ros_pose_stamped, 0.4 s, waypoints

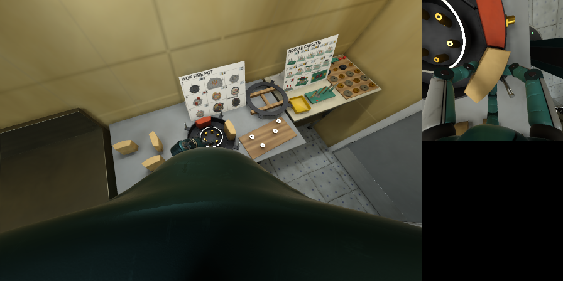R 367 47 98, -6 -22 -97, -93 37 -2, 40, tips 0 -37 153, 21 12 150, -20 12 150. Base. Camera 91 -1 912, 41 -1 -91, -2 -100 0
pose: {position: {x: 0.3670, y: 0.0471, z: 0.0975}, orientation: {x: 0.556, y: -0.823, z: 0.074, w: 0.088}}
gripper: {position: 0.0400}
thumb: {thumb_x: 0.0000, thumb_y: -0.0373, thumb_z: 0.1529}
index: {index_x: 0.0207, index_y: 0.0120, index_z: 0.1498}
middle: {middle_x: -0.0205, middle_y: 0.0118, middle_z: 0.1497}
base: {forward: 0.0000, left: 0.0000, turn_left: 0.000}

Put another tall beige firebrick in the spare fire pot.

pose: {position: {x: 0.3661, y: 0.0481, z: 0.0954}, orientation: {x: 0.556, y: -0.824, z: 0.075, w: 0.085}}
gripper: {position: 0.0252}
thumb: {thumb_x: 0.0000, thumb_y: 0.0026, thumb_z: 0.1329}
index: {index_x: 0.0097, index_y: -0.0110, index_z: 0.1398}
middle: {middle_x: -0.0125, middle_y: -0.0102, middle_z: 0.1416}
